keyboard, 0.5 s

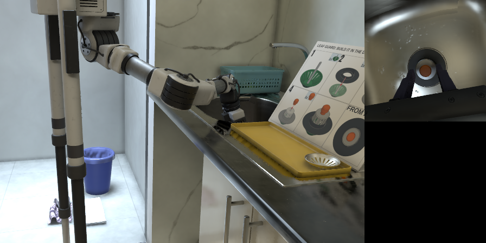R 244 460 1414, 33 94 8, 24 0 -97, 45. Base. Camera 1196, 1 28 96, 100 -4 0

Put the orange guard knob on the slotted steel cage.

> a22 r93 s7
